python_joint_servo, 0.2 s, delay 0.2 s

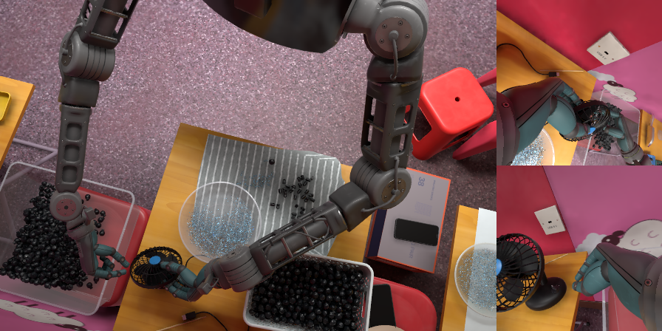R joints 44 20 -54 44 112 -33 -16, 668 -91 44, -10 76 -65, 99 13 0, 0, tips 15 38 124, 16 56 125, 6 44 74, -10 40 66. L joints 36 27 -47 81 59 -49 97, 622 34 136, 6 -94 -34, -63 -30 71, 37, tips 16 -21 125, 21 -73 126, 4 -72 125, -13 -72 122. Torso joints 190. Base. Camera 529 195 1150, -22 -10 -97, -44 90 1
right.servo_j([0.764, 0.350, -0.943, 0.769, 1.955, -0.583, -0.278])
right.gripper.move(0.000)
right.move_thumb(0.015, 0.038, 0.124)
right.move_index(0.016, 0.056, 0.125)
right.move_middle(0.006, 0.044, 0.074)
right.move_ring(-0.010, 0.040, 0.066)
left.servo_j([0.627, 0.464, -0.818, 1.416, 1.038, -0.847, 1.689])
left.gripper.move(0.037)
left.move_thumb(0.016, -0.021, 0.125)
left.move_index(0.021, -0.073, 0.126)
left.move_middle(0.004, -0.072, 0.125)
left.move_ring(-0.013, -0.072, 0.122)
torso.move(0.190)
base.move(0.000, 0.000, 0.000)

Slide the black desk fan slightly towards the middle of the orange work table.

right.servo_j([0.763, 0.352, -0.943, 0.772, 1.955, -0.582, -0.276])
right.move_ring(-0.010, 0.040, 0.067)
left.servo_j([0.623, 0.461, -0.818, 1.410, 1.042, -0.842, 1.681])
left.gripper.move(0.024)
left.move_thumb(0.016, -0.022, 0.124)
left.move_index(0.021, -0.072, 0.125)
